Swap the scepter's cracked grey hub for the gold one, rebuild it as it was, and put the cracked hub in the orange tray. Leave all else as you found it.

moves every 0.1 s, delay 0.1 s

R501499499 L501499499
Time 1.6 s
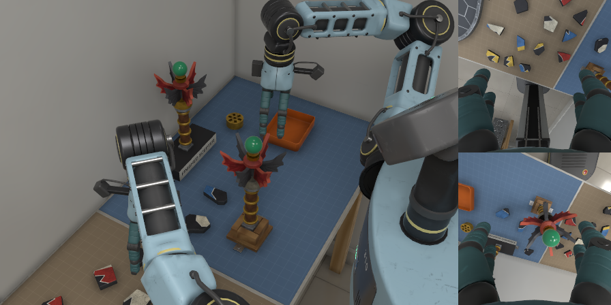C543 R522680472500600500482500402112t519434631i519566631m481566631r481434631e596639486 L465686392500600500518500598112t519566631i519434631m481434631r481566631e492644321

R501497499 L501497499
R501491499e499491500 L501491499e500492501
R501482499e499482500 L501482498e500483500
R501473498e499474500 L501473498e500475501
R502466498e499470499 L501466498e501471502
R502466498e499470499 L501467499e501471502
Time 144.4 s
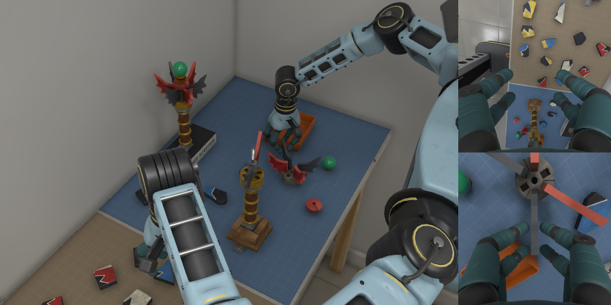C543 R536759532500600500407500464012t518486631i519514631m481515631r481486631e596657519 L475685375500600500407500537056t518536631i519464631m481464631r481536631e508643307

Rt500505500i500496500r500504500
Ri500498500m500496500r500504500
Rt500500499i500501500m500496501r500504501
Rr500504500
Rm500496500r500505500
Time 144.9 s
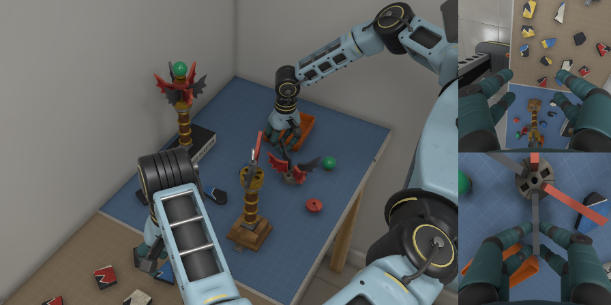C543 R536758532500600500407500464006t518490631i519513631m481509631r481492631e596657519 L475685375500600500407500537056t518536631i519464631m481464631r481536631e508643307

Rt500502500i500496499m500498499r500502499
Rt500505499i500491497m500494497r500506497
Rt500508497i500487495m500489494r500511494
Rt500509496i500487494m500488494r500512494
R501497500
R501488500i500488495
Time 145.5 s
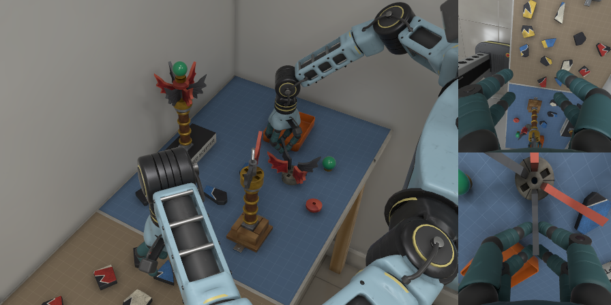C543 R536759532500600500407500464002t518492630i519510631m481506630r481495630e596657519 L475685375500600500407500537056t518536631i519464631m481464631r481536631e508643307

R501475500
R501460499
R501448499
R501437499
R500430498500499500500e518469504
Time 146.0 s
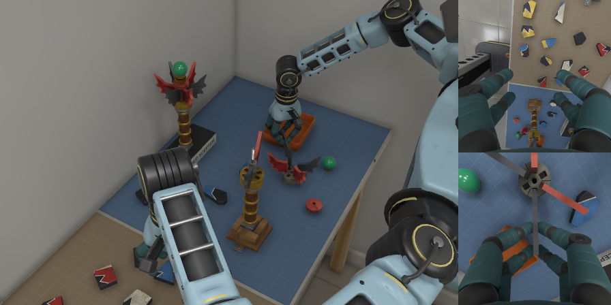C543 R536748532500600501407500464001t518493630i519510630m481506630r481495630e600652521 L475685375500600500407500537056t518536631i519464631m481464631r481536631e508643307

R497429488499497500500
R493432476499494499500
R489435467499493499500
R487437462500492499500
R487438461500491499500
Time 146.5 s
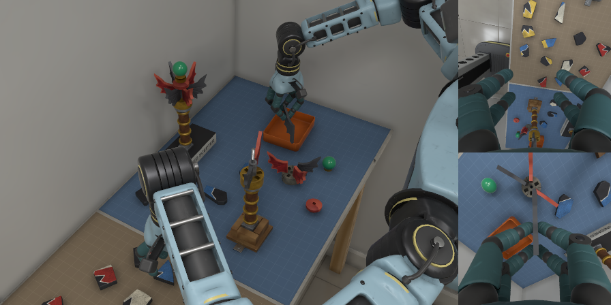C543 R533720525500600500409500459001t518493630i519510630m481506630r481495630e606639521 L475685375500600500407500537056t518536631i519464631m481464631r481536631e508643307

R487438461500491500500
R487438460500491500500e489473491
R487438460500491500500
R484440459499491499500
R481444458499490499500
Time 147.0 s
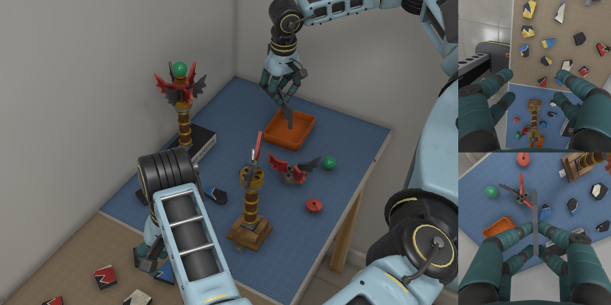C543 R528698511499600501414500449001t518493630i519510630m481506630r481495630e604631519 L475685375500600500407500537056t518536631i519464631m481464631r481536631e508643307

R472453456499490499500
R462465454500490500500
R453480454500490500500
R447492454500490500500
R443500456499490501500
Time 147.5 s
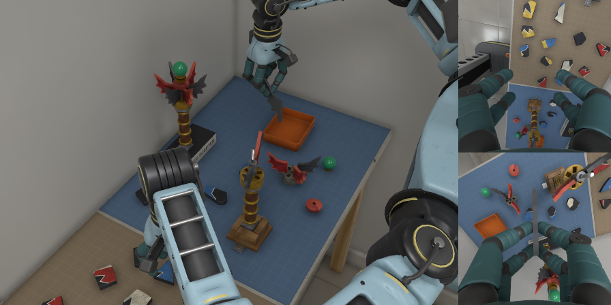C543 R516681495501600501421501438001t518493630i519510630m481506630r481495630e590623512 L475685375500600500407500537056t518536631i519464631m481464631r481536631e508643307

R445506458499491501500
R460523470
R478540482
R493548493
R501546498
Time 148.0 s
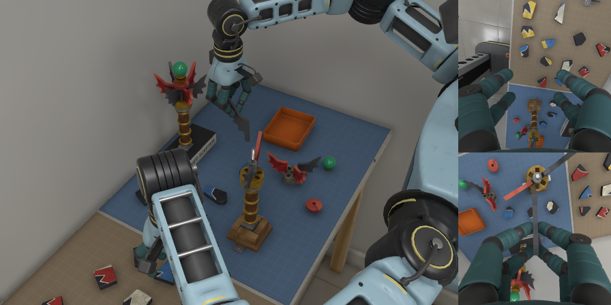C543 R497685480501600500428501431001t518493630i519510630m481506630r481495630e571627499 L475685375500600500407500537056t518536631i519464631m481464631r481536631e508643307

R505539499
R506531497
R505521497
hold
hold
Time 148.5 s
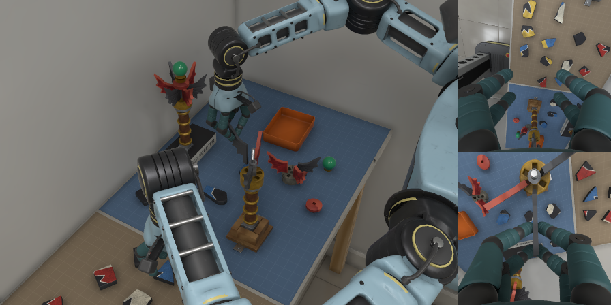C543 R497701479500600500428500430001t518493630i519510630m481506630r481495630e570633500 L475685375500600500407500537056t518536631i519464631m481464631r481536631e508643307

hold
hold
hold
R502503499
R503508498
R503513498
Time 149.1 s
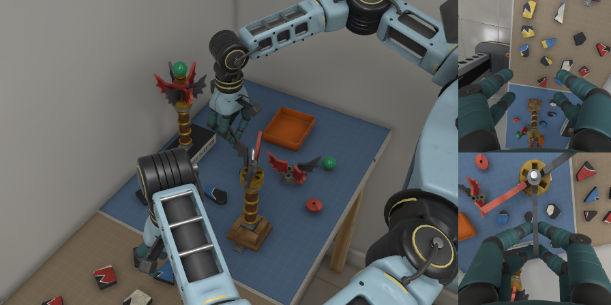C543 R497702479500600500428500430001t518493630i519510630m481506630r481495630e570633500 L475685375500600500407500537056t518536631i519464631m481464631r481536631e508643307

R503517498
R502518499e497505498
R502518500
R502513500
hold
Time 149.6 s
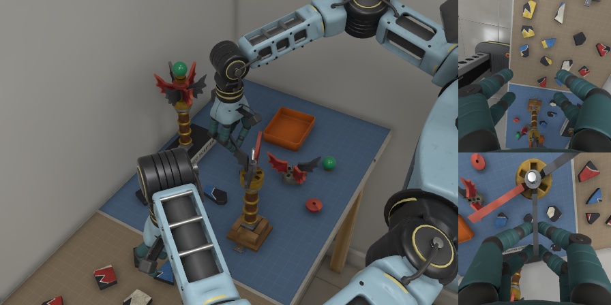C543 R498708478500600500428500430001t518493630i519510630m481506630r481495630e569635500 L475685375500600500407500537056t518536631i519464631m481464631r481536631e508643307

hold
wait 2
Rt500506498i500492497m500491496r500508496
Rt500502499i500497499m500497499r500503499
R501499501t500499500i500501500m500501500r500499500
R501497501t500497500i500503500m500503500r500497500
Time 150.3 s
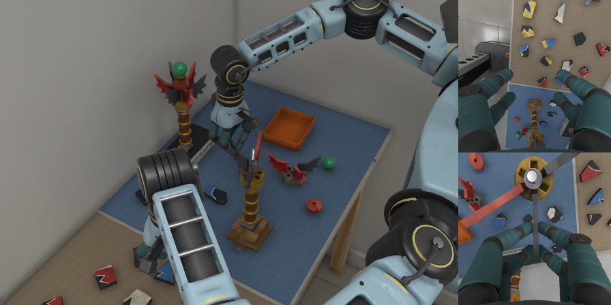C543 R498710478500600500428500430003t518492630i519511631m481507631r481494630e569636500 L475685375500600500407500537056t518536631i519464631m481464631r481536631e508643307

R501489500t500495500i500505500m500505500r500495500
R502479500t500491500i500509500m500509500r500490500
R502465500i500506500
R505456503500499500500i500503500m500506500r500493500
R517461515500495500500
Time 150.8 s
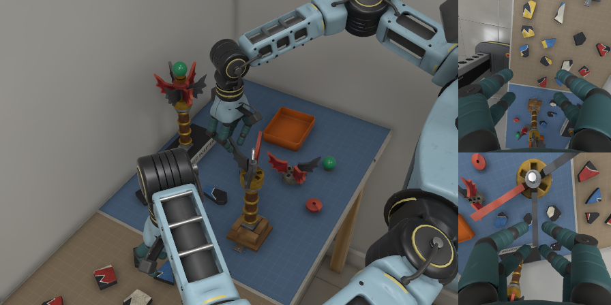C543 R498705478500600500428500430019t518483631i519518631m481515631r481486631e570633500 L475685375500600500407500537056t518536631i519464631m481464631r481536631e508643307

R532472530500491500500
R544485543500487500500
R550493549500485500500
R548506551500484500500
R543520549500483499500
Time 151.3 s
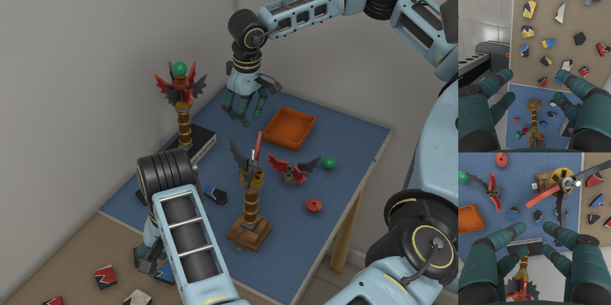C543 R509694489499600500437500422021t518482631i519519631m481517631r481483631e583628509 L475685375500600500407500537056t518536631i519464631m481464631r481536631e508643307

R533536545500483499500
R524549541500483499500
R516557536500484499500
R512562532500484500500e502525506
R509564528501484500500
